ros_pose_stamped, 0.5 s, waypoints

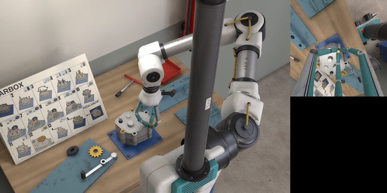R 395 -146 120, 0 0 -100, -53 85 0, 6, tips 0 -9 199, 7 6 199, -9 3 199. Base. Camera -408 406 1342, 56 -37 -74, -54 -84 1
pose: {position: {x: 0.3953, y: -0.1463, z: 0.1205}, orientation: {x: 0.278, y: -0.961, z: -0.001, w: 0.002}}
gripper: {position: 0.0057}
thumb: {thumb_x: 0.0000, thumb_y: -0.0094, thumb_z: 0.1988}
index: {index_x: 0.0068, index_y: 0.0057, index_z: 0.1990}
middle: {middle_x: -0.0089, middle_y: 0.0033, middle_z: 0.1991}
base: {forward: 0.0000, left: 0.0000, turn_left: 0.000}

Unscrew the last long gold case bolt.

pose: {position: {x: 0.3961, y: -0.1459, z: 0.1203}, orientation: {x: 0.830, y: -0.557, z: -0.001, w: 0.003}}
gripper: {position: 0.0000}
thumb: {thumb_x: 0.0000, thumb_y: -0.0017, thumb_z: 0.1960}
index: {index_x: -0.0013, index_y: -0.0023, index_z: 0.1950}
middle: {middle_x: 0.0016, middle_y: -0.0012, middle_z: 0.1952}
base: {forward: 0.0000, left: 0.0002, turn_left: 0.000}
